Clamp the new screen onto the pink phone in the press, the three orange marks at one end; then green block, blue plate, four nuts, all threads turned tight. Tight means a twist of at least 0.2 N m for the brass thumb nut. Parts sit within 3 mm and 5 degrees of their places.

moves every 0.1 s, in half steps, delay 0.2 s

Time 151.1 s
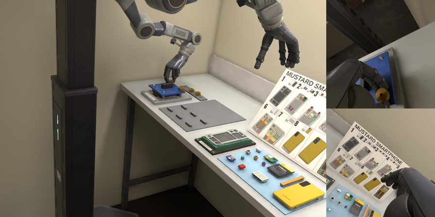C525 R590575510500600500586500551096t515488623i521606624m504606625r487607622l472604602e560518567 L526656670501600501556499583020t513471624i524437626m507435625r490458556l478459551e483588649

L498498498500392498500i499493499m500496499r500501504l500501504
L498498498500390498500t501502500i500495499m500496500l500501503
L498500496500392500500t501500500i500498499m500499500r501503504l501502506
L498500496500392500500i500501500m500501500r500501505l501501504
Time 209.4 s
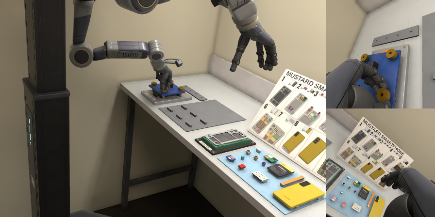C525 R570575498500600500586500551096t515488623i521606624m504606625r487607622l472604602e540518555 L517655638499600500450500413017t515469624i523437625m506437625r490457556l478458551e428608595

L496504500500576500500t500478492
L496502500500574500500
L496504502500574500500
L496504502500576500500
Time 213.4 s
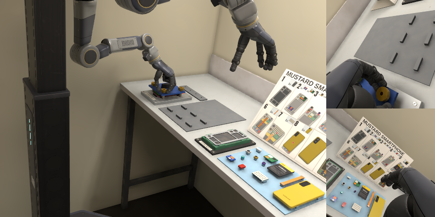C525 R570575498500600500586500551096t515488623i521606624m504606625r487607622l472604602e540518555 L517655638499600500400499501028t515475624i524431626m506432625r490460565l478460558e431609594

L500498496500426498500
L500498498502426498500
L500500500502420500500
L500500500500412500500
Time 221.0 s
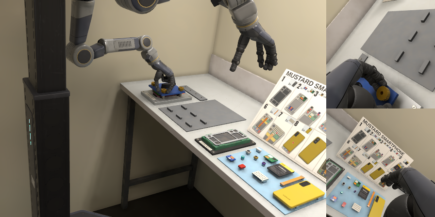C525 R570575498500600500586500551096t515488623i521606624m504606625r487607622l472604602e540518555 L516655638499600500402499479029t515476625i524431625m506431625r490460566l478461559e424608595

L500500496500428500500
L500498500500420498500
L500498500500410498500
L500498500500402500500
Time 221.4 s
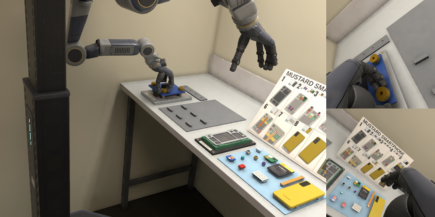C525 R570575498500600500586500551096t515488623i521606624m504606625r487607622l472604602e540518555 L517656638500600500428500430029t515476625i524431625m506431625r490460566l478461559e423608596

L500498500500394500500
L500500500500390500500e610490468
L496500502500390502500
L498500500498390502500
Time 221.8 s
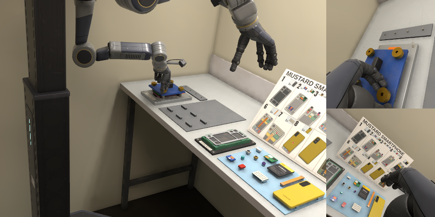C525 R570575498500600500586500551096t515488623i521606624m504606625r487607622l472604602e540518555 L517655638501600500496500400029t515476625i524431625m507432625r490460566l478461559e441608592

L498498502500390500500
L498498500500394500500
L498498500500402500500
L498498500500426500500
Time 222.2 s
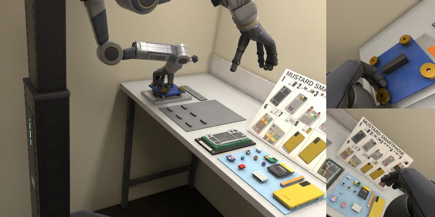C525 R570575498500600500586500551096t515488623i521606624m504606625r487607622l472604602e540518555 L517655638500600501564500424029t515476625i524431625m506431625r490460566l478461559e461602589

L496498500500464500500
hold
hold
hold
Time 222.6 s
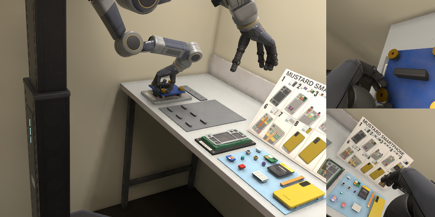C525 R570575498500600500586500551096t515488623i521606624m504606625r487607622l472604602e540518555 L517655638499600501595501468029t515476625i524431625m506431625r490460566l478461559e476593592

L500500500500502498500t500494499i500507500m500507500
L500500500500504498500i500510500m500510500
L498500500500506500500t500494500i500505500m500505500
L496498500500510500500t500501500m500501500
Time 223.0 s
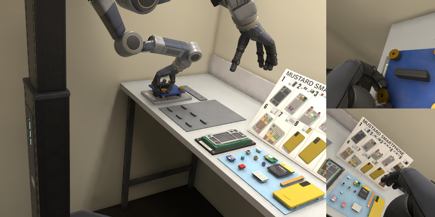C525 R570575498500600500586500551096t515488623i521606624m504606625r487607622l472604602e540518555 L518655638500600501594500467024t515473624i524434625m506434625r490460566l478461559e475593591

L498498498500520500500t501491498i499503499m500504498r500500499
L498500498500532500500t501482494i498508497m499508496r500500497l501500498
L498500500500550500500t502476492i498512496m499511495
L498500500500570500500r500500497l501499497
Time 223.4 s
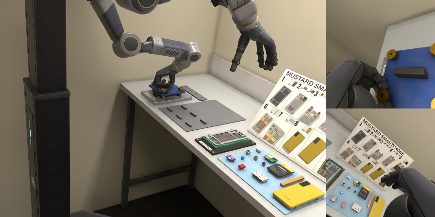C525 R570575498500600500586500551096t515488623i521606624m504606625r487607622l472604602e540518555 L517655638500600501590500456019t516471624i524437626m507437626r490460566l478461559e472596590

L496500500500590500500i498512496m500511495r500500497
L496500500500602500500t501478492l501500498
L496500500500608500500m500511496r500500497l500500498
L498500500498608500500
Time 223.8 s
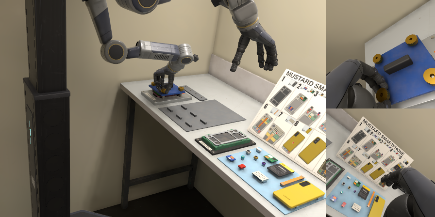C525 R570575498500600500586500551096t515488623i521606624m504606625r487607622l472604602e540518555 L517655638500600501550500413017t516470624i524438625m506438625r490460562l479460556e452605590

L498500500498608500500t500478492r500499497l500500498
L496500500500608500500
L496500498500598498500r500499497l500499498
L496502498500588498500
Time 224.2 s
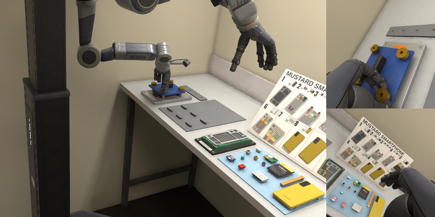C525 R570575498500600500586500551096t515488623i521606624m504606625r487607622l472604602e540518555 L517655638500600500480500402017t516470624i524438625m506438625r490460560l479460554e434608594

L496502500500582500500
L496500500500576500500m500512495r500499499l500499499
L496500500498572500500
L496502500498572500500
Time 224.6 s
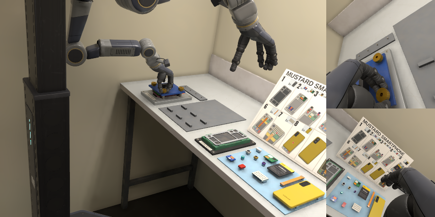C525 R570575499500600500586500551096t515488623i521606624m504606625r487607622l472604602e540518555 L517655638500600500421500439017t515469624i524437625m506437625r490459557l478459552e422608596

L498502500500574500500r499499499
L498500500500576500500
L498500500498582500500e594496498
L498502500498592500500
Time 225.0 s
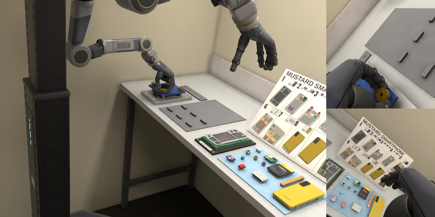C525 R570575498500600500586500551096t515488623i521606624m504606625r487607622l472604602e540518555 L517655638500600501400500497017t515469624i524438625m506437625r490458556l478458551e431609594

L498500500500600500500
L498500500500604500500
L498500500502608500500
L498498500502610500500
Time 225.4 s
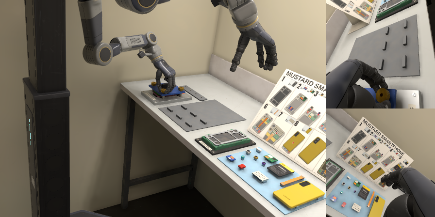C525 R570575498500600500586500551096t515488623i521606624m504606625r487607622l472604602e540518555 L517656638500600500422500563017t515470624i524438625m506438625r489458556l478458551e454605600

L498498500502610502500
L498500500502610502500
L498500500500610502500
L498498500500608500500
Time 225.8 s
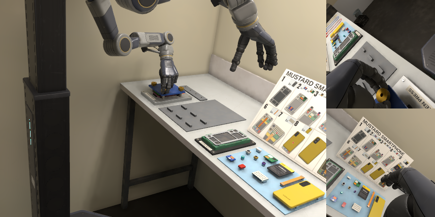C525 R570575498500600500586500551096t515488623i521606624m504606625r487607622l472604602e540518555 L517656638501600500484500599017t515470624i524438625m506438625r489458556l478458551e465599611

L498498500500602500500
L498500500500592500500
L498498500500570500500
L498498500500534500500
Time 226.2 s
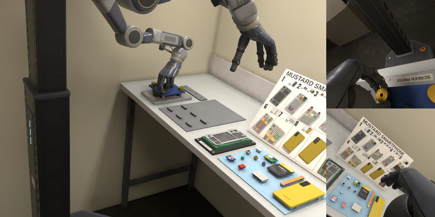C525 R570575498500600500586500551096t515488623i521606624m504606625r487607622l472604602e540518555 L517656638500600500568500573017t515470624i524438625m506438625r489458556l478458551e476590618

hold
L498498500500500498500
hold
hold
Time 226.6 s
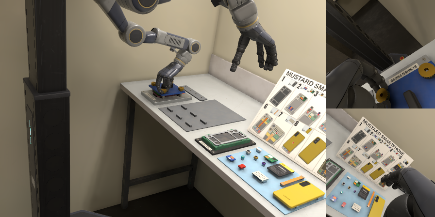C525 R570575498500600500586500551096t515488623i521606624m504606625r487607622l472604602e540518555 L517656638499600500583501555017t515470624i524438625m506438625r489458556l478458551e476589618

L498500500502492500500t500486496i499507498m500507497
L498498500502478500500t500498500i500501500m500501500
L498498500500450500500t500501500i500499500m500499500
L498500500500422498500t501502500i500497500m500498500
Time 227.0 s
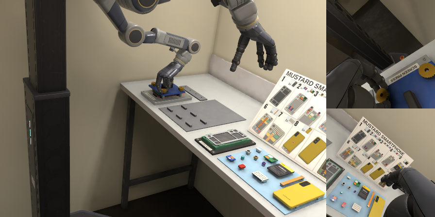C525 R570575498500600500586500551096t515488623i521606624m504606625r487607622l472604602e540518555 L517656638500600501581500559018t514470624i524438625m506437625r489458556l478458551e476590618

L498500500500404498500t501503500i500496500m500497500e477522488
L496500500500394500500t501504500
L496500498500392500500t500502500
L496498498500392498500
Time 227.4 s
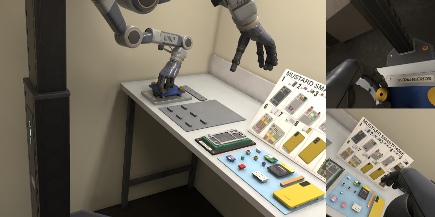C525 R570575498500600500586500551096t515488623i521606624m504606625r487607622l472604602e540518555 L518656638500600500541500591023t515472624i524434625m507434626r489458556l478458551e472592617

L496498498500392500500i500499500m500498500r500500501l500500501
L496500498500392500500m500498499r500500503l501502503
L498500496500392500500r500501504l500501503
L498500496500392500500r500502507l501502505
